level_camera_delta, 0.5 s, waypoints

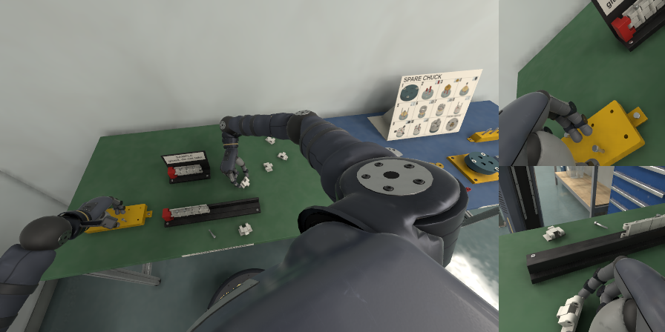R -27 629 392, 49 82 -29, -51 0 -86, 26, tips 15 19 124, 15 75 125, 6 45 63, -10 43 56, -22 41 51. L -431 584 220, -5 100 1, 16 2 -99, 26, tips 15 -26 125, 24 -67 125, 6 -67 125, -10 -41 66, -21 -39 59. Base. Head -39 54. Camera 650, 0 81 59, 100 0 0

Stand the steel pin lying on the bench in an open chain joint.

R490469506500500500513t500491500i500509500m500499506r500499504l500499503 L500500500500500500501t501500499i500500500r500500500l500500500 E501500
